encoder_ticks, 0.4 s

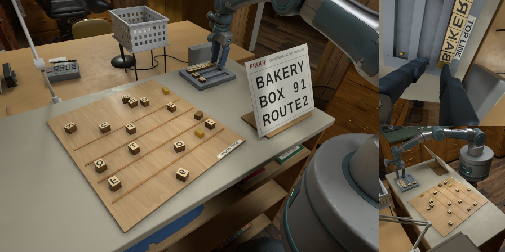R joints 25 71 41 2 61 76, 747 -326 46, 11 -2 -99, 97 -21 11, 35. Torso joints 222. Base. Camera 140 489 514, 51 -55 -66, -72 -70 3
2333,2856,2520,2072,2745,2916,35,222,0,0,2048

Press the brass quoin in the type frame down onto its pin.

2333,2879,2499,2072,2745,2917,35,222,0,0,2048
